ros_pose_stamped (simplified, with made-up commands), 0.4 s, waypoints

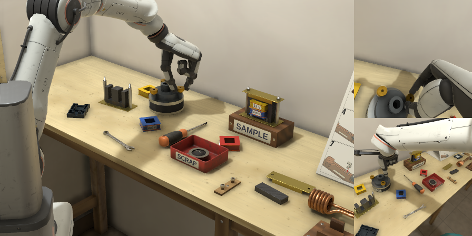R 644 -422 87, 1 0 -100, 27 -96 0, 9, tips 21 45 176, 22 87 178, 10 63 89, -15 61 80, -31 59 72. Base. Camera -1066 -263 799, 90 -8 -43, -8 -100 1
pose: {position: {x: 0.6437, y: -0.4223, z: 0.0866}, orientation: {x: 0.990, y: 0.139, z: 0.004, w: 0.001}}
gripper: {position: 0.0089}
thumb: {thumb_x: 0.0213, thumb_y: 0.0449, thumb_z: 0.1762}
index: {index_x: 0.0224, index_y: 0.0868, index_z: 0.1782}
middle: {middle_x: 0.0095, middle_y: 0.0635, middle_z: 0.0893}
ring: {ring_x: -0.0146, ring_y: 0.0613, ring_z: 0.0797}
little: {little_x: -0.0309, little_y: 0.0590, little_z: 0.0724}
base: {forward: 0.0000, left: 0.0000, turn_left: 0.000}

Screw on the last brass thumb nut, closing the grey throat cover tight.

pose: {position: {x: 0.6435, y: -0.4216, z: 0.0885}, orientation: {x: 0.940, y: 0.341, z: 0.005, w: 0.000}}
gripper: {position: 0.0127}
thumb: {thumb_x: 0.0209, thumb_y: 0.0419, thumb_z: 0.1760}
index: {index_x: 0.0220, index_y: 0.0898, index_z: 0.1784}
middle: {middle_x: 0.0095, middle_y: 0.0630, middle_z: 0.0899}
ring: {ring_x: -0.0150, ring_y: 0.0618, ring_z: 0.0792}
little: {little_x: -0.0301, little_y: 0.0588, little_z: 0.0730}
base: {forward: 0.0001, left: -0.0001, turn_left: 0.000}
